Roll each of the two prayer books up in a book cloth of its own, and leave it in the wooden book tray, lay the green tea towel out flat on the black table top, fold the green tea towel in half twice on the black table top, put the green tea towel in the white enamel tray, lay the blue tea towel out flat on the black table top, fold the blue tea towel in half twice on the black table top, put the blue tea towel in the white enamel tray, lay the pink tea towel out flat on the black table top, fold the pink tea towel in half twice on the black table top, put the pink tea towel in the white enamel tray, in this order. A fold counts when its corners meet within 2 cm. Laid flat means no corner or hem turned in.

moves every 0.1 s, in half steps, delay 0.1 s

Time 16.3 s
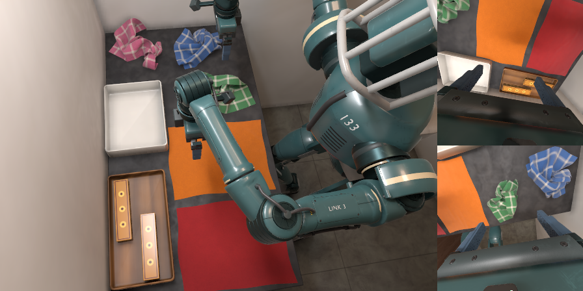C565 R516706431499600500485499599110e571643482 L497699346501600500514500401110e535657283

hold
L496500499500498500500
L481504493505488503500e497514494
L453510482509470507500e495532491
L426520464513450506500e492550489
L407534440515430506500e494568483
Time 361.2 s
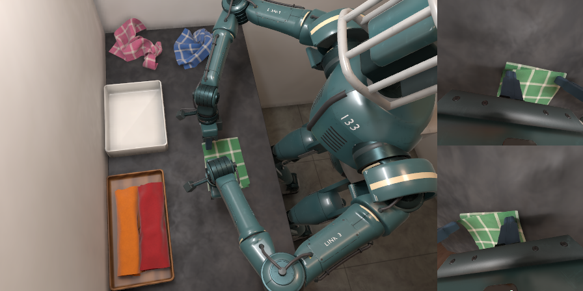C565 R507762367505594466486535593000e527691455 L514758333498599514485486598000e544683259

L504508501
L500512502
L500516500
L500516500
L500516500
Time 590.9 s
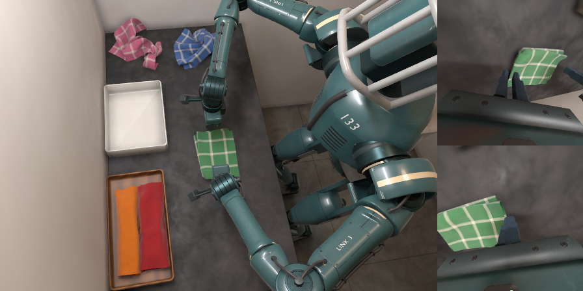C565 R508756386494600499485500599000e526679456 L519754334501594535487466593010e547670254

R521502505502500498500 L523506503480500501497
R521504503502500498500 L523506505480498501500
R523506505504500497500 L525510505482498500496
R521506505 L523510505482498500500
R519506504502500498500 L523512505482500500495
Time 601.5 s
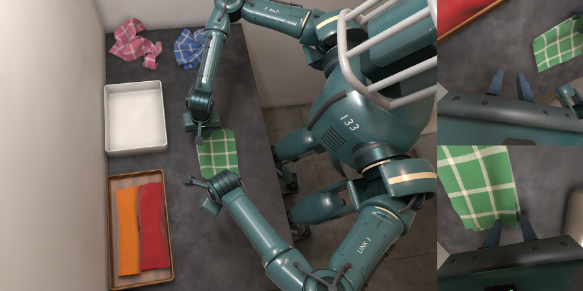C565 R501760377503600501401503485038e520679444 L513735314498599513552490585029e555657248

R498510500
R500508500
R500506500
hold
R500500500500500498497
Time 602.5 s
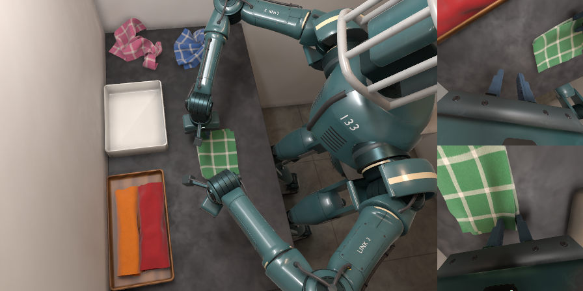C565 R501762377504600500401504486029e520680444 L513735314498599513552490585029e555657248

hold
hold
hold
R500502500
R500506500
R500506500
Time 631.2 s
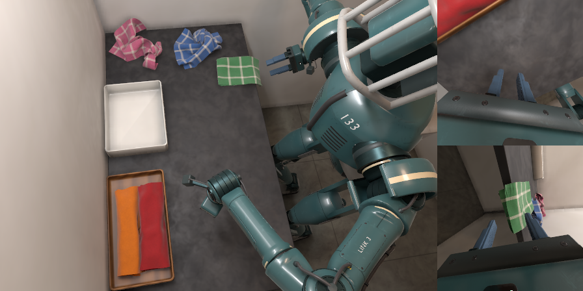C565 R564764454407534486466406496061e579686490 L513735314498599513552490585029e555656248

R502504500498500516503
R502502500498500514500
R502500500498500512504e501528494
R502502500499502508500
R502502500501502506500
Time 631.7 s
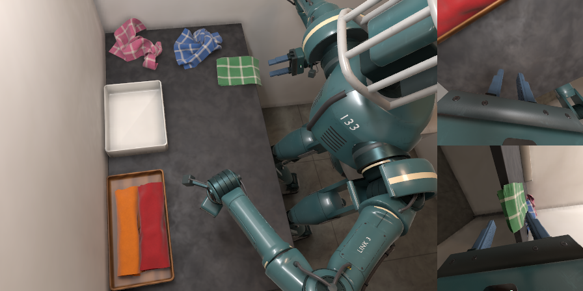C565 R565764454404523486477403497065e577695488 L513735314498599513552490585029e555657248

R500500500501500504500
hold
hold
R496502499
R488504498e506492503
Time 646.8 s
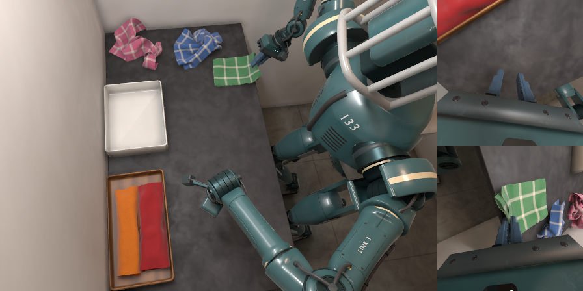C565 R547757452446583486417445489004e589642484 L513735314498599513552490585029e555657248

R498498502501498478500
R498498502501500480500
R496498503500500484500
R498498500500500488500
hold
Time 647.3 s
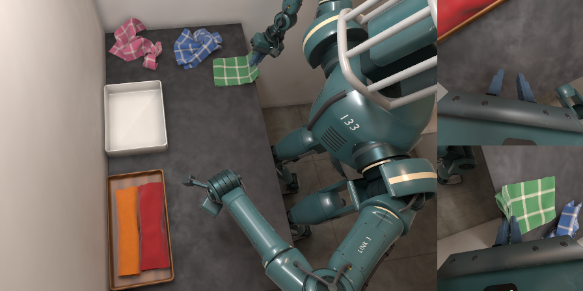C565 R546757452464592486408462488004e579635480 L513735314498599513552490585029e555656248

R500500500
hold
hold
hold
hold
Re515504504
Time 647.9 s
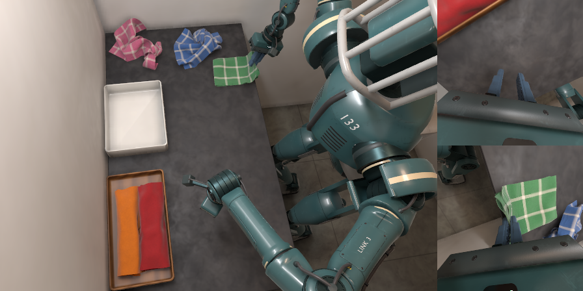C565 R546757452464592486408462488004e579635479 L513735314498599513552490585029e555657248

Re530508510
R500500498e534510512
R500500498e530512510
Re527510508
Re527510506
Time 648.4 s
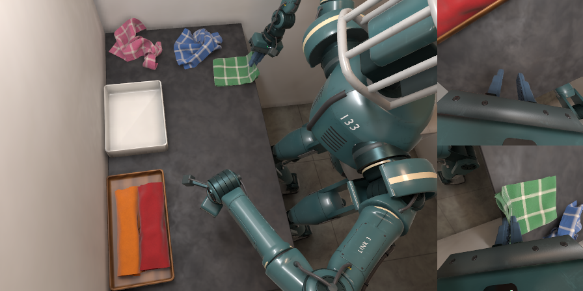C565 R546757452464592486408462488004e587638482 L513735314498599513552490585029e555656248

Re527512506
R498500498500498500500e527512506
Re527514506
Re529514506
Re529516506
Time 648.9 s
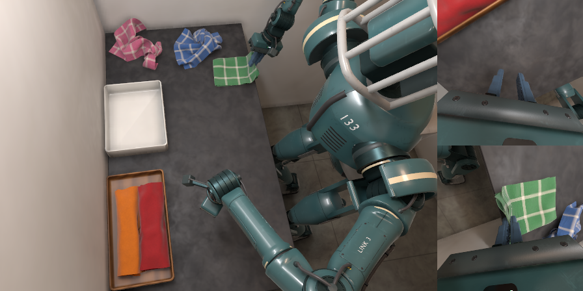C565 R546757452464592486408463488004e595641484 L513735314498599513552490585029e555657248

Re531516506
Re533518506
R500500500500500500500e535522505
Re539526505
Re545528504
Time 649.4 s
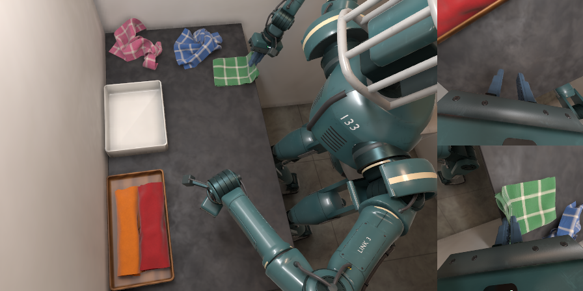C565 R546757452464592486408463488004e604647486 L513735314498599513552490585029e555656248

R498500500e545534502
Re547536502
Re550544499
Re550550495
Re534536495
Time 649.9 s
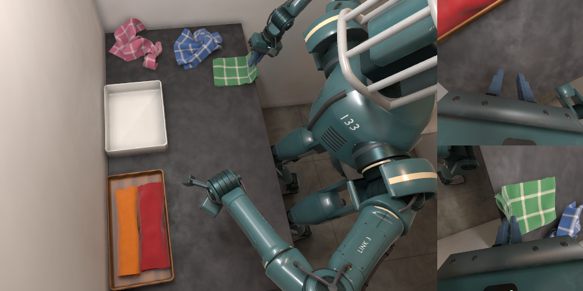C565 R546757452464592486408463488004e618658486 L513736314498599513552490585029e555657248

hold
hold
hold
hold
R494494501502500498500
R490488499501500494500
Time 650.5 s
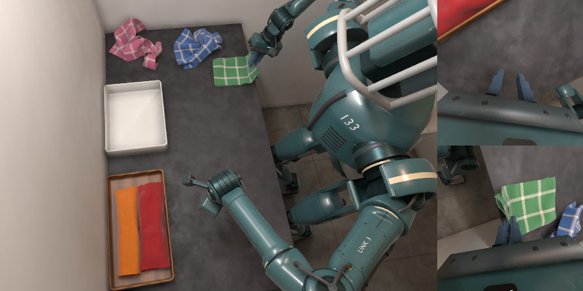C565 R546757452465592486408463488004e619660485 L513735314498599513552490585029e555657248

R488484498501500492500
R486482498503500490500
R482480498502500488500
R480478499502500488500
R480474499502502488500
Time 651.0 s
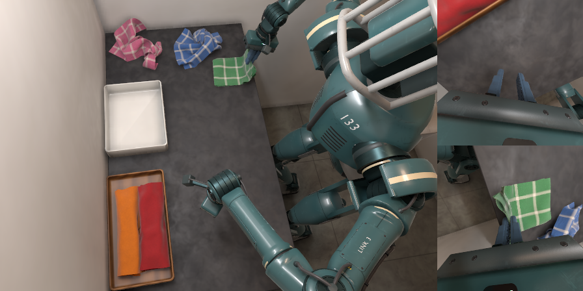C565 R542752451473596488405472488004e613660487 L513735314498599513552490585029e555657248

R479472497502502486500
R477474497502500488500
R477474497503500490500
R479474497503502490500
R479474497503502492500
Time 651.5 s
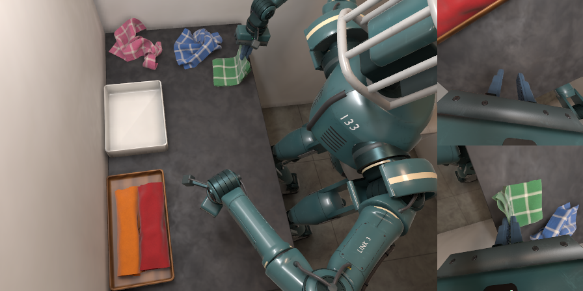C565 R536744450485598490402484488004e605663490 L513735314498599513552490585029e555657248

R477474497501502494500
R477474497501504494500
R477472497501504496500
R479472497501504496500
R479472495499506496500
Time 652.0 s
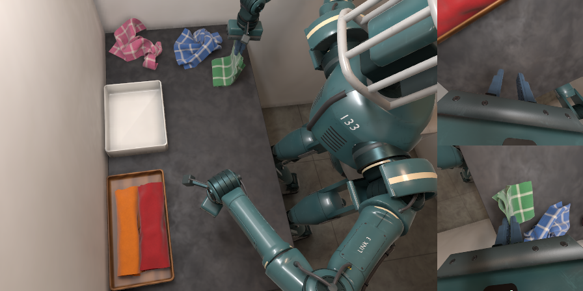C565 R531737450489599492401489491004e599666491 L513735314498599513552490585029e555657248

R479470495499506496500
R479470495501506496500
R477470495501506496500
R477470493501508496500
R477470493499508496500
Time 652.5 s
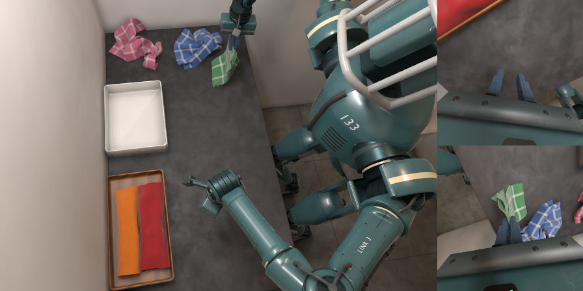C565 R524728448493600493400493497004e591669492 L513735314498599513552490585029e555657248

R477472493499510496500
R477474493502510498500
R477476491502510498500
R477476491500510498500
R475478491500510498500
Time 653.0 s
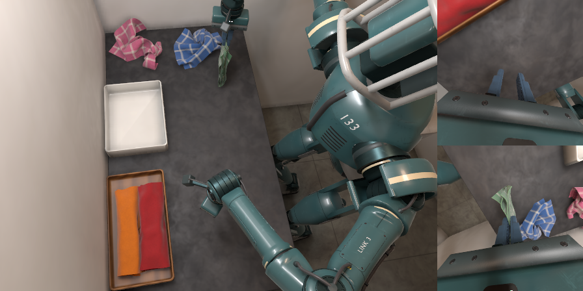C565 R519721446495600494400495506004e582672491 L513735314498599513552490585029e555657248

R475480491500510498500
R474482489500510500500
R474484487500512500500
R471484482500516500500
R469484478502518498500
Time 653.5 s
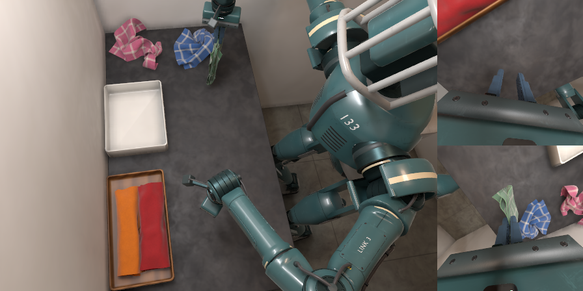C565 R511715442495600494402496518004e572676490 L513735314498599513552490585029e555657248

R468484474502518498500
R468486470500520500500
R467486468498522500500
R465486466500522500500e449502479
R465486462500524500500
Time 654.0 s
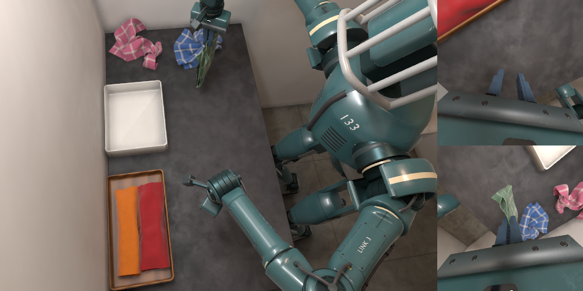C565 R502711434495600495407497536004e558679484 L513735314498599513552490585029e555656248

R466486460500524500500
R466488460500524498500
R466486460500524498500
R466488460498526500500
R468488460500526500500
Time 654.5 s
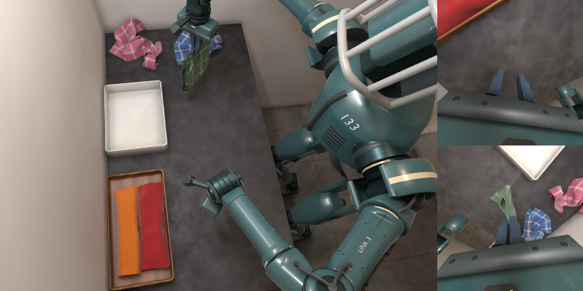C565 R494708424495600495416499555004e544680476 L513736314498599513552490585029e555656248

R469488462500524500500
R471490462500522500500e463488469
R473492463498522500500e470478474
R473490465498522500500
R476490469500520500500
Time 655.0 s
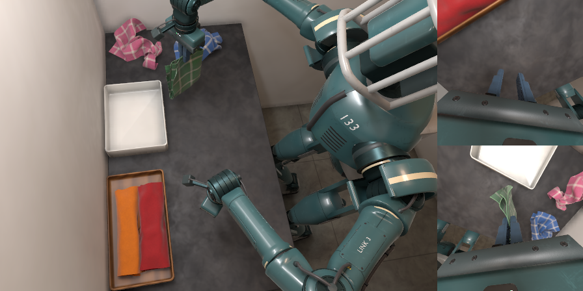C565 R486705414495600496431500572004e535676467 L513736314498599513552490585029e555657248

R478492471500518500500e474488473
R480494474500514500500e481482478 Le500496500
R483496478500512500500e485484482
R485496482500512500500e488490484
R488496486498508500500
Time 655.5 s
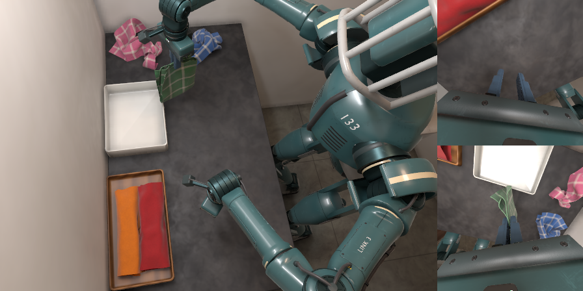C565 R480703407495600496442500581004e529673461 L513735314498599513552490585029e555656248

R495498493498504500500
R498498498500502500500
hold
hold
hold
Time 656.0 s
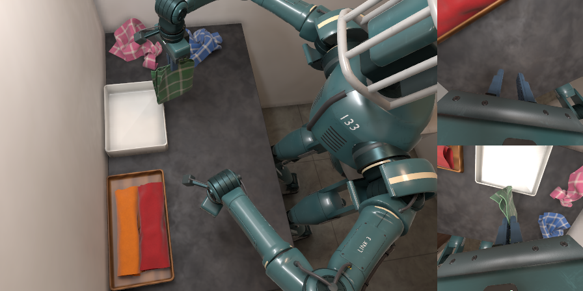C565 R479703405495600496445501583004e529673460 L513735314498599513552490585029e555656248

hold
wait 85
R500500498
R493500491500504500500
R483500482500508500500
R476500473500512502500
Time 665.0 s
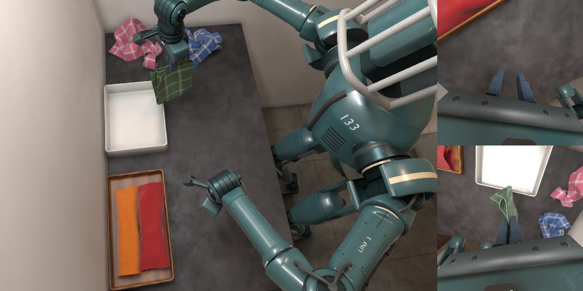C565 R477703404495600496447501585004e527673458 L513735314498599513552490585029e555656248

R473500465500514502500
R468500460500518502500
R464500457501520504500
R462500455501520504500
R462500455498520502500
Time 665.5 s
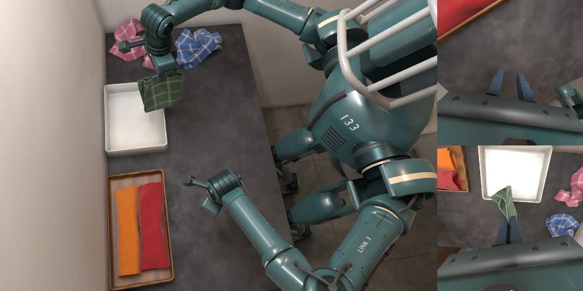C565 R469703393493600498461500592004e521671446 L513735314498599513552490585029e555656248

R461500453498518502500
R459500453501518504500
R463500455501518504500
R466500458499518504500
R471500462498516502500
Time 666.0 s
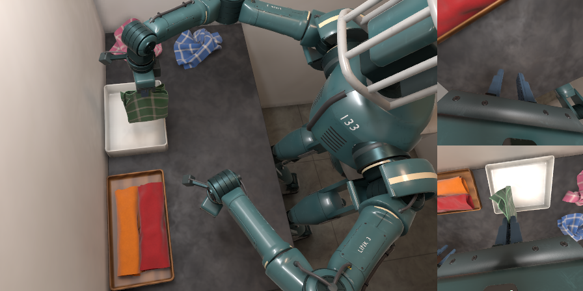C565 R458703379491600498479500598004e516670430 L513735314498599513552490585029e555656248

R473500465500512502500
R480500472500508502500
R487502480
R490506485500502502500
R494512487
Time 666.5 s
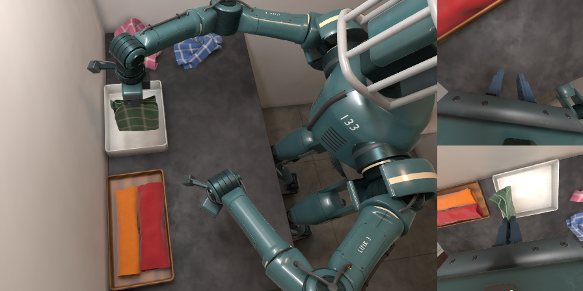C565 R454704373490599499484500599004e514669420 L513735314498599513552490585029e555656248

R496522488498502500500
R497532490e497512496
R497538490e500510500
R499538490e500512500
R499536492498498500500e498522498
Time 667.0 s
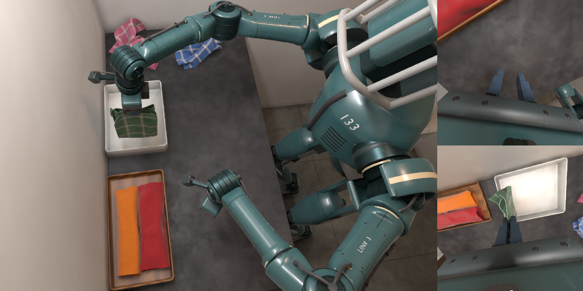C565 R453713370489599498485501599004e514672419 L513735314498599513552490585029e555656248

R499536494e498524498
R497528496e500516500
R499518496e500508500
R500510498e502502498
hold
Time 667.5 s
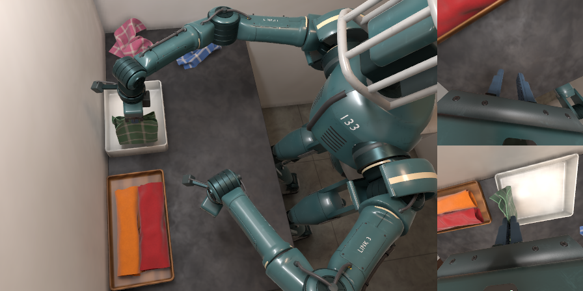C565 R452719369489599497484501599004e514676419 L513735314498599513552490585029e555656248

hold
hold
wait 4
R500506502498502498500
R499510506496502499500
R499514508496500499500
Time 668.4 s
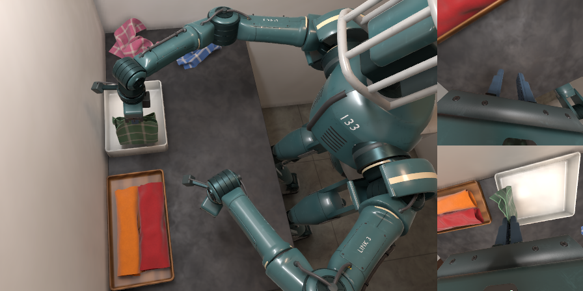C565 R452720370490599495485503599004e514676420 L513735314498599513552490585029e555656248

R499516510496500499500
R497518510494502499500
R498516512494500499500
R498514516492500499500
R499514520492500499500
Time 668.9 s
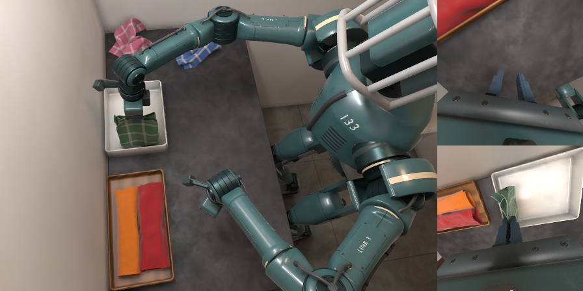C565 R452724373491599490485508599004e515679424 L513735314498599513552490585029e555656248

R497514525490500499500
R496512527490500497500
R496514529488500498500
R496514529488500498500
R496516529488498498500
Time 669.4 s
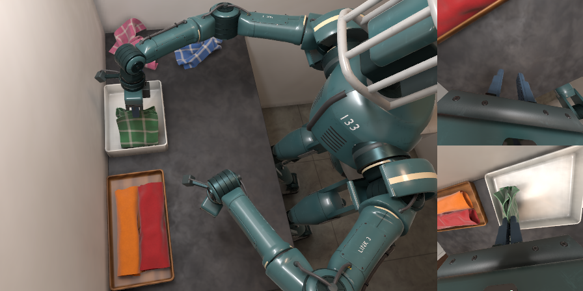C565 R450728381493597479485520597004e516683432 L513735314498599513552490585029e555656248

R496520531490500499500
R496522531490500499500
R496524531490500497500
R494526531490500497500
R496526529490500499500
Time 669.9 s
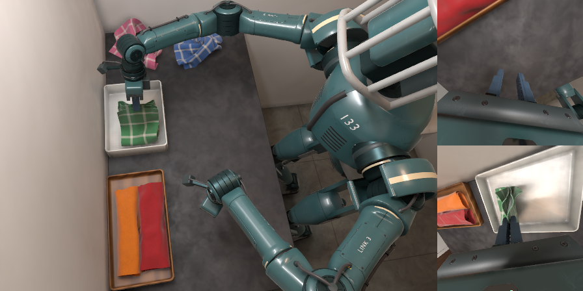C565 R449735389495595469485529594004e519688439 L513735314498599513552490585029e555656248

R496526529490500499500
R496528529490500499500
R496530529492500499500
R498530527492498499500
R497528525492498499500
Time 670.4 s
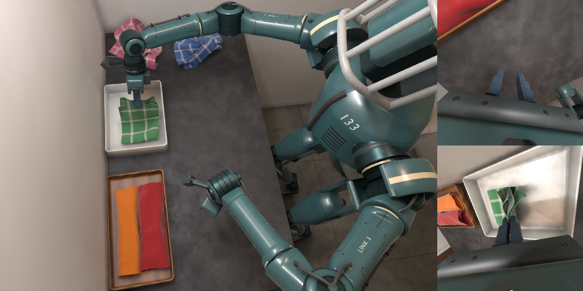C565 R448742397496592461484538591004e521693442 L513735314498599513552490585029e555656248

R497530525494500499500
R497530523496500499500
R497530521496500499500
R496530519
R497528519498500500500
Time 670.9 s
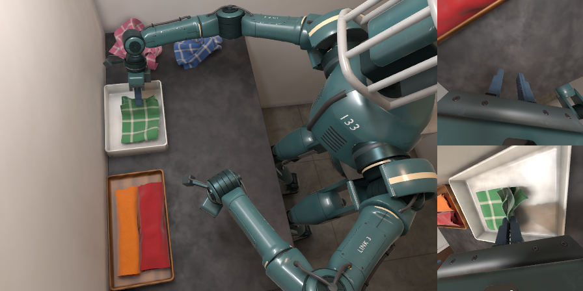C565 R447751403496591458485541590004e522696442 L513735314498599513552490585029e555656248

R498524514498500500500
R499518510498500500500
R501510506498500500500
hold
hold
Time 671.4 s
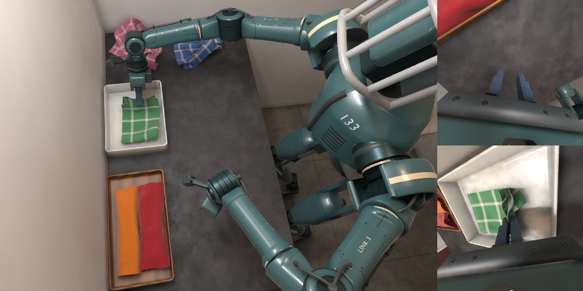C565 R447754405496590457485542589004e523698442 L513735314498599513552490585029e555656248

hold
R498504502
R499508504
R499512504
R499514506
R499514506
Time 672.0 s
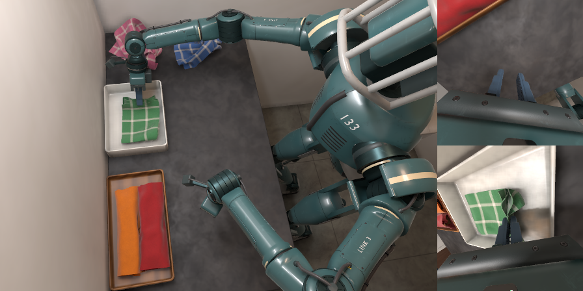C565 R447756406496590457485542589004e522699441 L513735314498599513552490585029e555656248

R499514506
R499512504
R499508504
hold
R500502500
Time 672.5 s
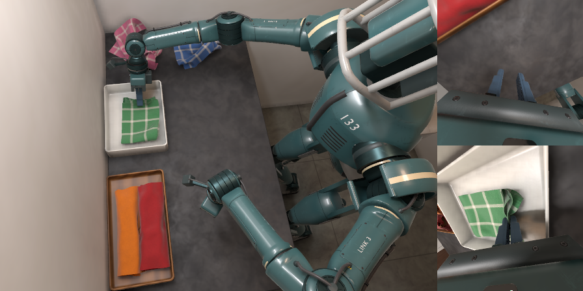C565 R446759407496590456485543589004e522699440 L513735314498599513552490585029e555656248

hold
hold
R500500498502498500510
R500500498502498500507
R500500498502500502500
R502500500502500502503
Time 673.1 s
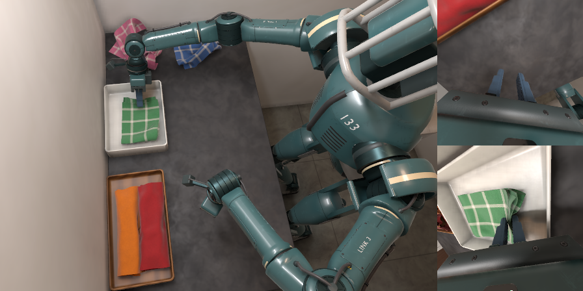C565 R446759407496591458484541590012e522699440 L513735314498599513552490585029e555656248

R502500500504500499500e499490504
R500500498504500499500e498490500
R500498500504500501500
R500496502506500501500
R501490506508502501500
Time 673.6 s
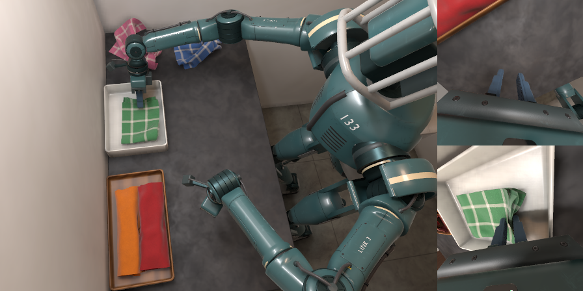C565 R447759407496592462484537591014e522698441 L513735314498599513552490585029e555656248

R499484506506502501503
R499482506506500501500
R501482506508500501500
R501482508508500501500
R501480506506500501500
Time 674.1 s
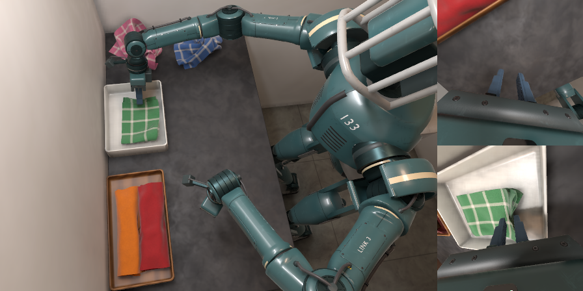C565 R447754409494595468484530594017e522695443 L513735314498599513552490585029e555656248

R501480506506500501500
R503480504
R505478503504500499500
R507476505506500499500
R507474505506500501500
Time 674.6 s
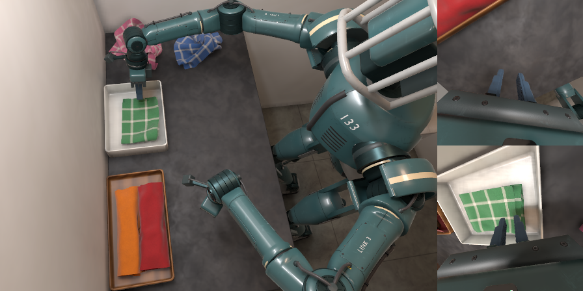C565 R448747410494596474484525596017e523693446 L513735314498599513552490585029e555656248

R507474505504500501500
R509472505504500499500
R509472505504500499500
R509472505504500501500
R509474505504500501503
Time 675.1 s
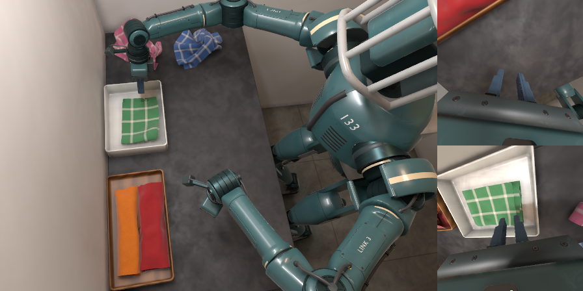C565 R450740411493597477484521596017e524690450 L513735314498599513552490585029e555656248

R509476505504500499500
R508478503504500499500
R508478503
R506480503502500500500
R506486503502500500500
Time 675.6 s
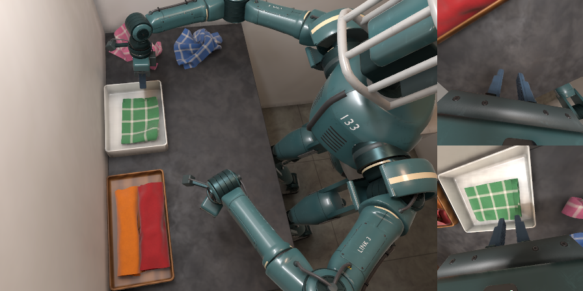C565 R452734412493598480484518597020e525687452 L513735314498599513552490585029e555656248

R504490501
hold
hold
hold
R494506497502500502500
R489512495505502503504
